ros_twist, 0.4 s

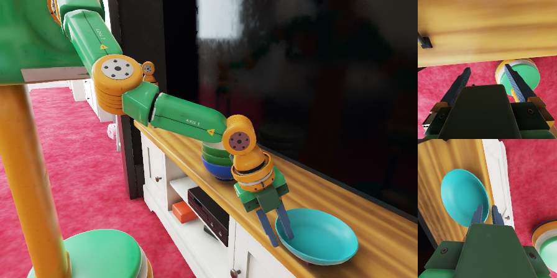R 334 -506 35, 38 -16 -91, -86 31 -41, 21. L 342 266 64, 0 0 -100, 0 -100 0, 80. Camera 15 -775 372, 48 81 -34, 86 -51 1

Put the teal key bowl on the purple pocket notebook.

right_twist: {linear: {x: -0.027, y: 0.013, z: 0.076}, angular: {x: 0.00, y: 0.00, z: 0.00}}
right_gripper: {position: 0.050}
left_twist: {linear: {x: 0.000, y: 0.000, z: 0.000}, angular: {x: 0.00, y: 0.00, z: 0.00}}
left_gripper: {position: 0.080}
